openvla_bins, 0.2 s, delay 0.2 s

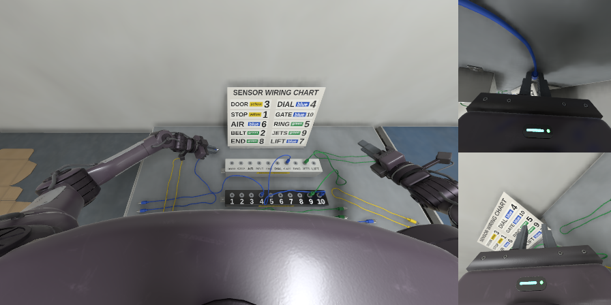R 481 -20 542, -12 -58 80, 70 52 48, 28. L -79 -13 804, 66 13 74, -36 -81 46, 12. Base. Head 0 60. Camera 708, 0 -50 -87

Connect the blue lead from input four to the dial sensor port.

128 128 128 128 128 128 66 126 113 97 134 129 133 1 128 128 128 128 128
